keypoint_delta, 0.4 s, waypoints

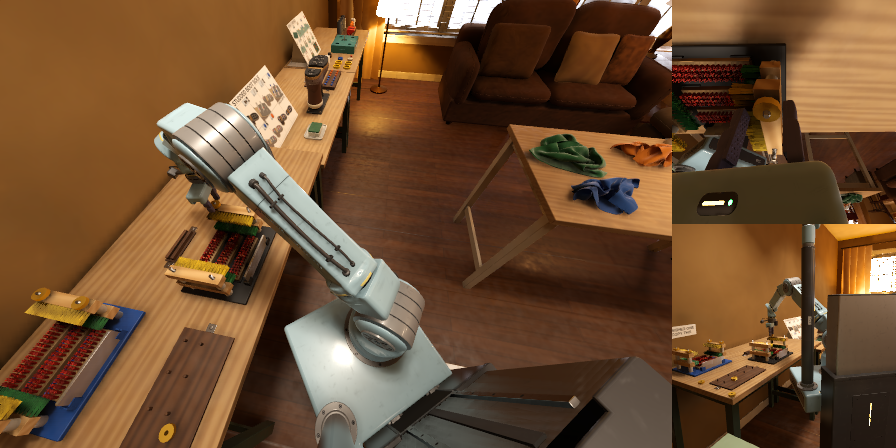R -380 522 481, 0 100 0, -2 0 100, 41. Camera 1464, 0 81 59, 100 0 0

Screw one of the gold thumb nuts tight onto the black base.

R485500493549500525450501471
